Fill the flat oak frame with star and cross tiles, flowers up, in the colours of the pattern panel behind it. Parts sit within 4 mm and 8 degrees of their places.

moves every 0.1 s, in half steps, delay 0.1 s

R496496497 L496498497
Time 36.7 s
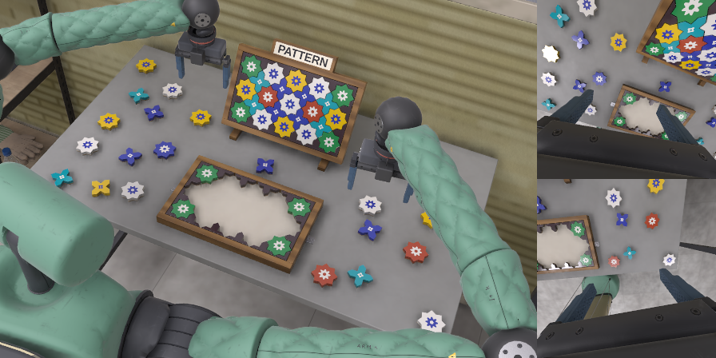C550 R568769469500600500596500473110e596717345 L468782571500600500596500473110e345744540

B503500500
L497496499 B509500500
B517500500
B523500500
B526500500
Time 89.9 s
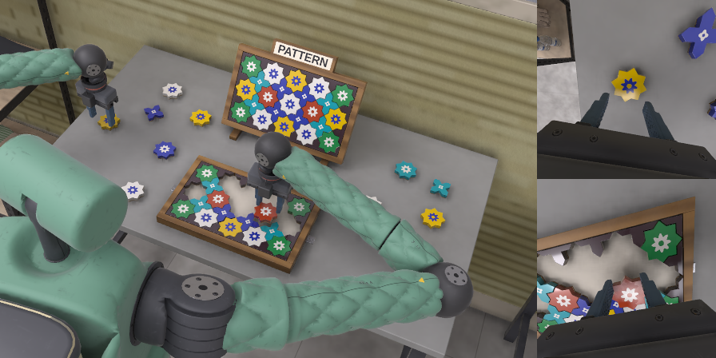C550 R513837511500600500592500460046e604796425 L391839589500600500586499449059e279769530

hold
R499508498 L499510498501502502500
R499518498 L501522497
R499522498 L501526497
R500520500 L501524497
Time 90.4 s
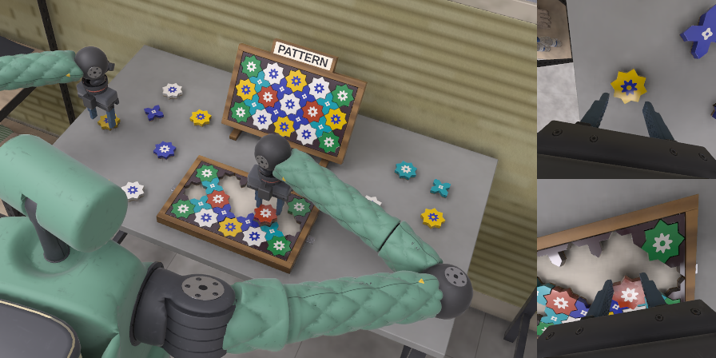C550 R513840511500600500592500460046e604798425 L391842589500600500586500448059e280770531

R500512500 L499516498
R499506498500500500510 L499506498502500499478
R498502497500500500507 L499500498
L497498499
hold
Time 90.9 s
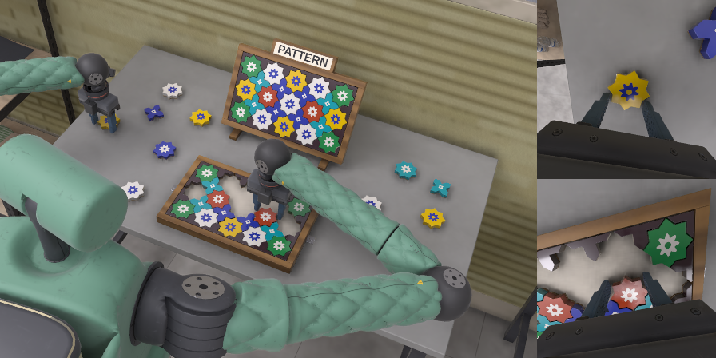C550 R513843511500600500592500460053e604799425 L391846589500600501586500448046e280772531

hold
hold
R500494500 L499496498
R499486498 L499484498
R502476499 L503468496
R512468500500504500500 L511454491
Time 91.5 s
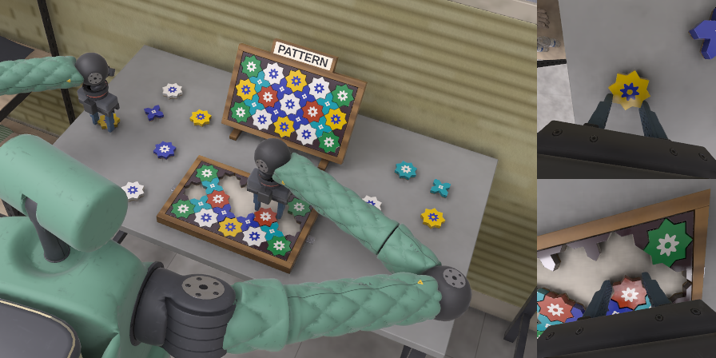C550 R513842511500600500592500460053e604798425 L391844589500600501586500448046e279771530

R527464503500510500506 L524450485
R552468508500520500500 L547456469500498500500
R576474513500528500500 L567464456e548486533
R588482518501532502500 L578476450498498501500
R596488520500536500500e514478460 L587484447500498500500
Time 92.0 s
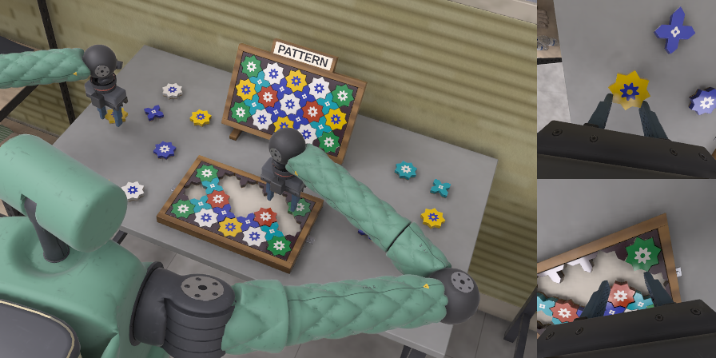C550 R526834514500600500584500445059e607792417 L403833582500600501586500449046e287766536

R597494519500536500500 L588494444500496500500
R593496519502536499500 L583496447
R596498520502536499500 L582498446499498498500
R596496520499536498500 L584498445499496498500e575502536
R596496520499538498500 L585498444
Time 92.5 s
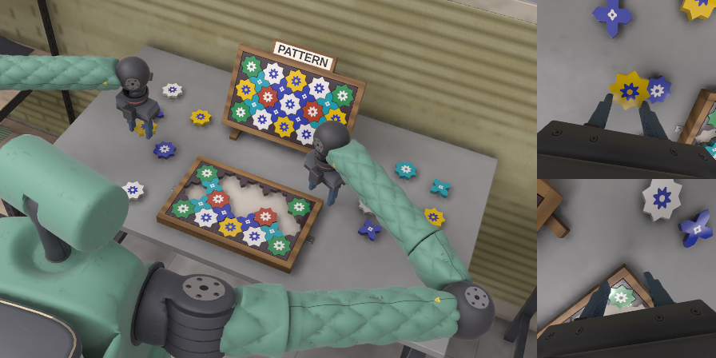C550 R553833520499600500560500420059e610788407 L427832567500600500588500452046e305767545

R593496519502536499500e501494493 L586496445500496500500
R593496519502536499500e501488497 L583496447
R595496518499536498500 L582498446
R591498520499536498500 L582500446499496498500
R591498520502536499500 L585498446
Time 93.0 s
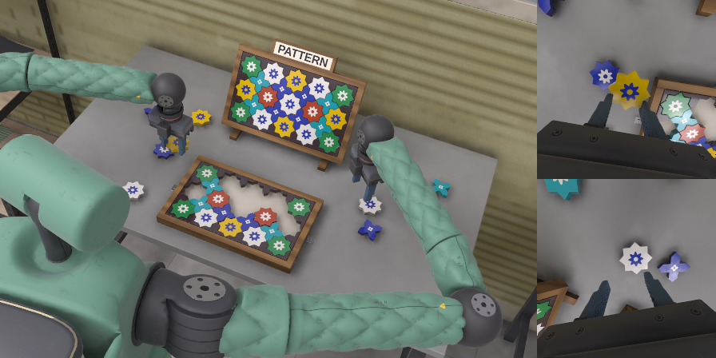C550 R580834526499600499528499404059e610785404 L451832552499600500589501454046e328767553

R593502519502536499500 L585502446502498499500
R593502519502536499500 L582504446502498499500
R593504519501536497500 L584504445500496500500
R591504520501534497500 L583504447
R594504521502536499500 L583506447499498498500
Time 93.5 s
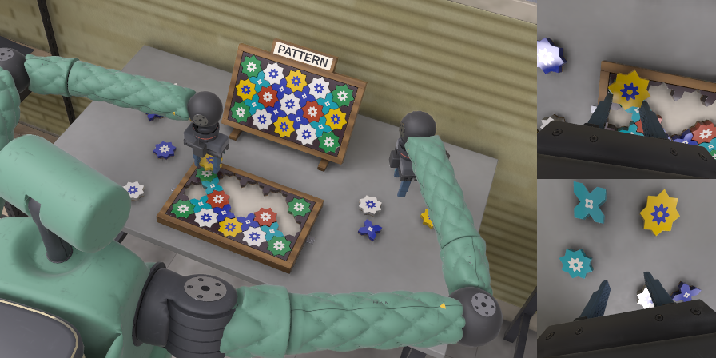C550 R606836532499600500494500400059e610786406 L475834538499600500590501457046e354769557

R590506519500536500500 L581508448501496497500e596512500
R583508518499532498500 L575508449e594508496
R575506516501530497500 L568506453500498500500
R557504512501522497500 L550504466
R532500508501512497500 L528500480
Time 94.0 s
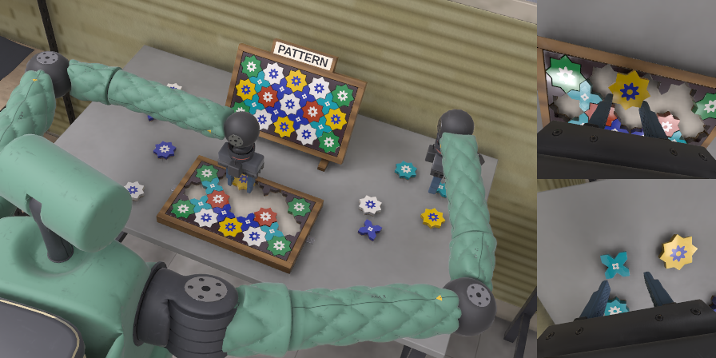C550 R631838537499600500463499407059e609788412 L497837525499600500591501460046e376771556

R511496503501506497500 L510498490
hold
hold
hold
hold
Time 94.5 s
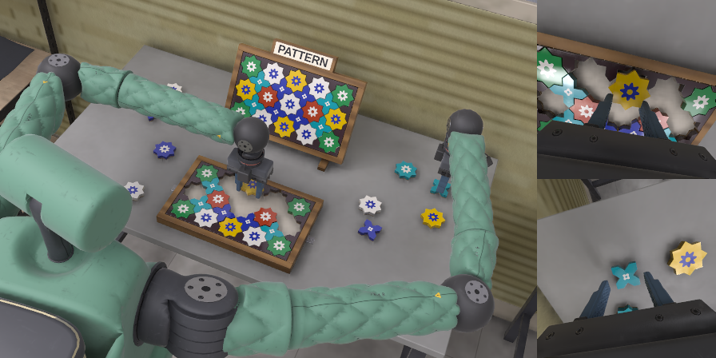C550 R633839538500600500459500409059e609788413 L499837523500600500592500460046e378771556

hold
L497496499
R496494500 L496496500
hold
hold
hold
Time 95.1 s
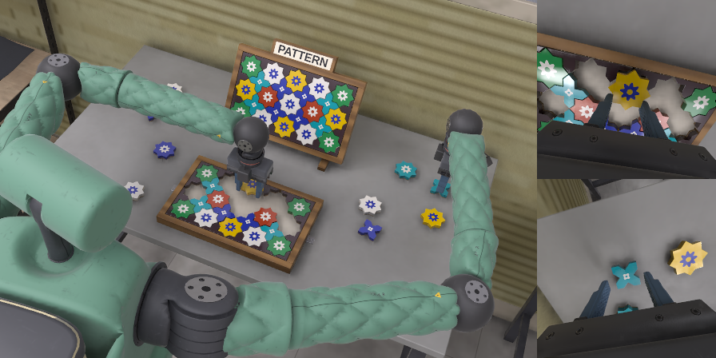C550 R633839538500600500459500409059e609788413 L499837523500600500591500460046e378771556

R496508497 L496506497
R496520497 L496516497
R497524499 L499522498
R499524498 L500520500
R498516497 L497512499
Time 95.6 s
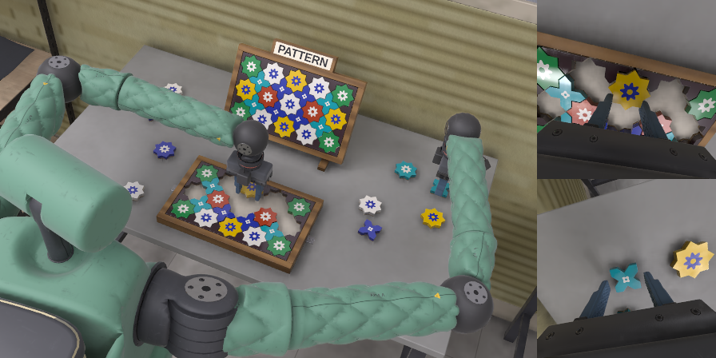C550 R633844538500600500459500409059e608789413 L499841523499600500591500460046e378774556

R496506497500500500477 L496506497501500497510
R498498501 L498502497502500499507
L497498499500500500500
hold
L497498499
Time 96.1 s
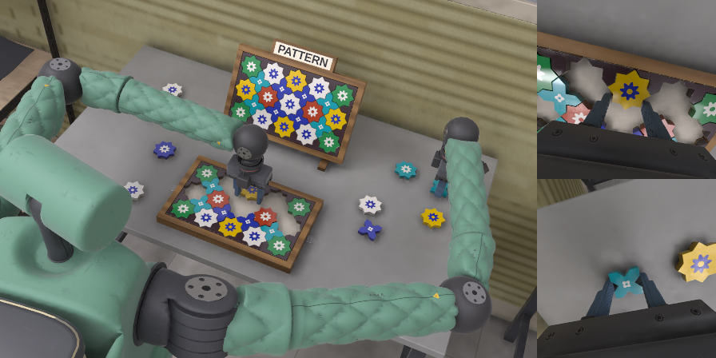C550 R633846538500600500459500409046e608790413 L499843523500600500592500460053e377775556

R497496499
R497494499 L498496497
R497482499 L499486498
R496466497 L497476499
R485454494500496500500 L490470508
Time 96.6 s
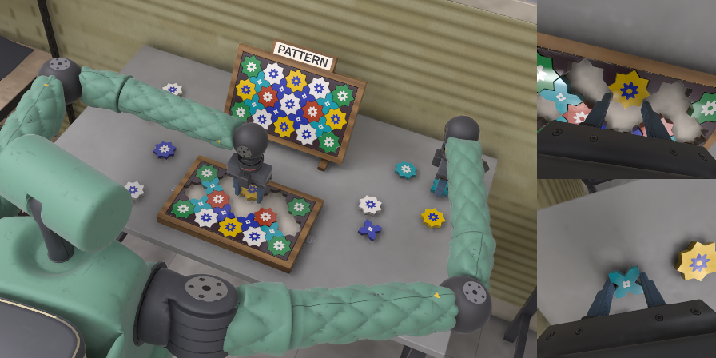C550 R633843538500600500459500409046e608789413 L499841523500600500591500460053e377773556

R467450491500492500500 L482466517500498500518
R439454486500488500500 L468468534500496500500
R413462479500484500500 L457474551500496500500
R400474476500480500500 L449484560500494500500
R393484472501478502500 L445490565500494500500
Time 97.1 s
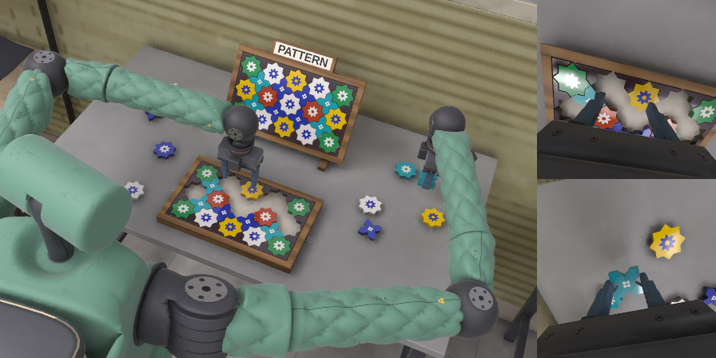C550 R615833534501600500472500404046e610786407 L490834534500600500593500463071e366770557

R389494472499478503500 L446494567500494500500
R388496471498478501500 L446496568500494500500
R391496473498478501500e500502500 L450498567500494500500
R391498473499478503500 L451498568502494499500
R391498473501478502500 L452496570503494501500
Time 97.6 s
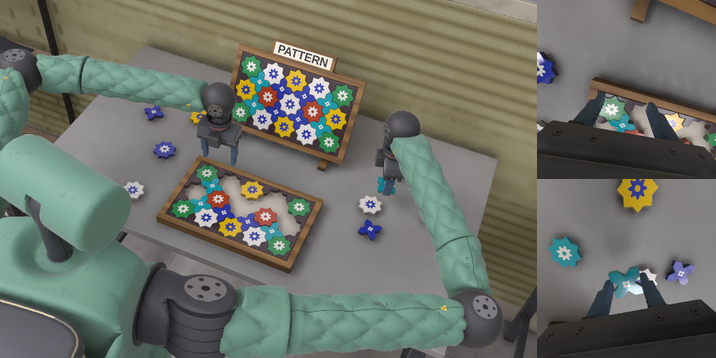C550 R586832526500600500493500400046e611785402 L476834553501600500595499468071e349770557

R389498472500478500500 L453496572501492502500
R386498472498478501500 L457500574500492500500
R390502474498478501500 L461502574500494500500
R387506473501478502500 L466504578500494500500e490502499
R389506472501478502500 L469506581502494499500
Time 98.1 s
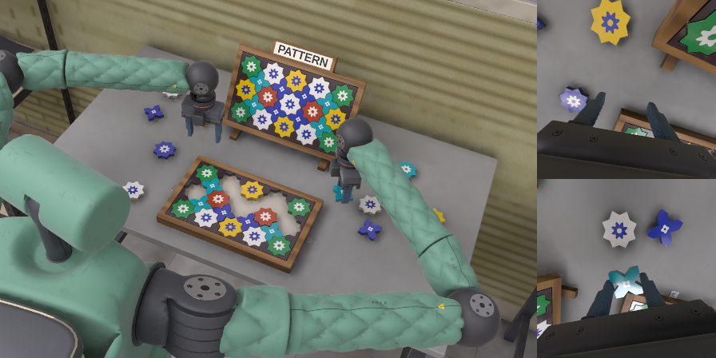C550 R555833519500600500514500401046e610788405 L465835575500600500597500474071e340769556

R392506471498478501500 L476508580502494499500
R389508472498478501500 L481510581500494500500
R397508475500480500500e488522548 L492508576500494500500
R407508476500482500500e488518548 L497508568502494499500
R433506482500486500500e489520538 L500506550
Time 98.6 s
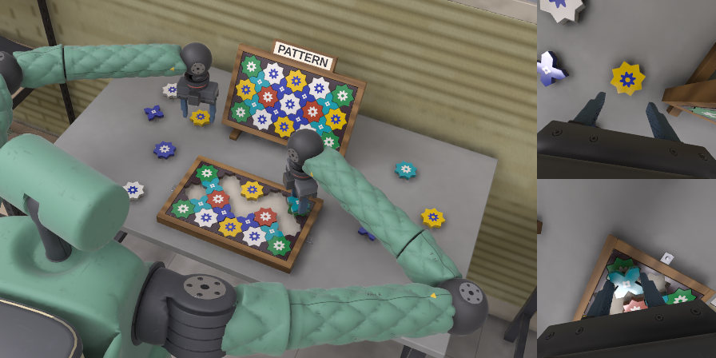C550 R527836512500600500533500406046e607793415 L461838596500600500598500480071e341771556

R459502488501492502500 L500502530
R480498493501496502500 L501496513
hold
hold
L497498499500498500500
